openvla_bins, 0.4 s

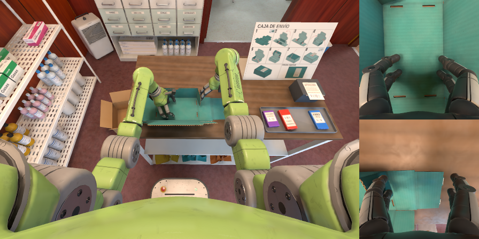R 190 -129 827, 0 45 90, 100 0 -1, 126, tips 18 -74 147, 18 74 147, -18 74 147, -18 -72 147. L -50 -62 819, 40 43 81, -5 89 -45, 79, tips 18 48 146, 18 -48 147, -18 -47 147, -18 49 147. Base. Head 0 63. Camera 726, 0 -46 -89

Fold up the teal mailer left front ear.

97 137 126 128 128 128 255 128 128 128 128 128 128 128 128 128 128 127 127 128 128 127 128 128 128 160 128 128 128 128 128 128 128 127 127 128 128 128 128 128 128 128 128
